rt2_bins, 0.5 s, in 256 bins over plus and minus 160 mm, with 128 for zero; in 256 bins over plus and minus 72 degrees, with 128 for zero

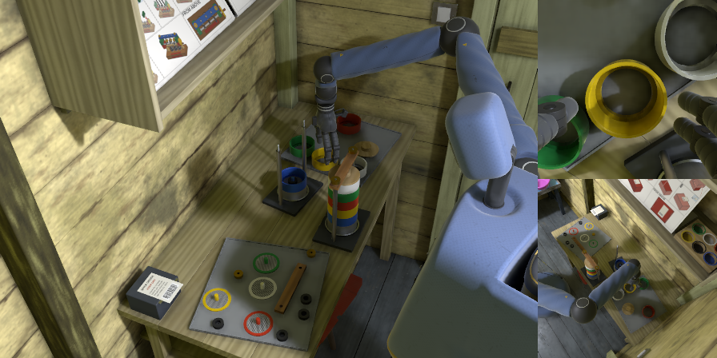R 849 -407 82, 0 0 -100, -86 51 0, 104, tips 0 -64 176, 15 62 178, -15 63 178. Base. Camera -272 932 1432, 56 -52 -65, -71 -70 -5

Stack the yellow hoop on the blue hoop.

0 128 128 124 128 128 128 80 128 128 128 128 128 128 128 128 128 128 128 128
